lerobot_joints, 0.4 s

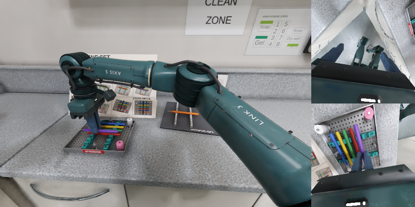R joints 106 -1 -93 60 -74 95 -4, 506 49 944, -1 -1 -100, -91 41 0, 9. L joints 154 60 -116 122 -49 100 -104, 299 246 1045, 1 0 -100, 30 -96 0, 110. Torso joints 262. Base. Head -19 28. Camera 116 -30 1219, 83 -29 -47, -33 -94 0
{"right_j1.pos": 106.0, "right_j2.pos": -1.0, "right_j3.pos": -93.3, "right_j4.pos": 60.4, "right_j5.pos": -74.2, "right_j6.pos": 95.3, "right_j7.pos": -4.1, "right_grip.pos": 8, "left_j1.pos": 153.6, "left_j2.pos": 59.9, "left_j3.pos": -116.5, "left_j4.pos": 122.4, "left_j5.pos": -49.4, "left_j6.pos": 100.2, "left_j7.pos": -103.9, "left_grip.pos": 100, "t1.pos": 262.5, "forward.pos": 0.0, "left.pos": 0.0, "turn_left.pos": 0.0, "pan.pos": -19.4, "tilt.pos": 27.8}

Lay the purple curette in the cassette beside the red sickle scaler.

{"right_j1.pos": 105.8, "right_j2.pos": -1.4, "right_j3.pos": -93.1, "right_j4.pos": 60.2, "right_j5.pos": -74.4, "right_j6.pos": 94.8, "right_j7.pos": -4.9, "right_grip.pos": 0, "left_j1.pos": 153.6, "left_j2.pos": 59.9, "left_j3.pos": -116.4, "left_j4.pos": 122.4, "left_j5.pos": -49.3, "left_j6.pos": 100.2, "left_j7.pos": -103.9, "left_grip.pos": 100, "t1.pos": 262.5, "forward.pos": 0.0, "left.pos": -0.1, "turn_left.pos": 0.0, "pan.pos": -19.3, "tilt.pos": 27.8}
